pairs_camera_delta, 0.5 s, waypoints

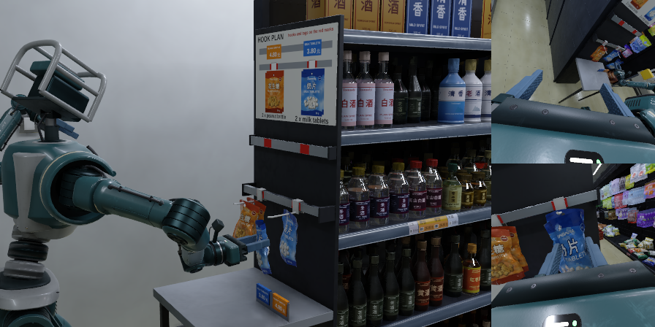R 43 220 1486, 89 -17 42, 45 13 -89, 46. L -634 -115 1914, 87 48 9, 18 -15 -97, 110. Base. Camera 649, 0 -99 -15

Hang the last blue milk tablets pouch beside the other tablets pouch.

R: position x=+23 y=-20 z=+7 grip=-1 | L: position x=+0 y=+0 z=+0 | base forward=+0 left=+0 turn_left=+0.0
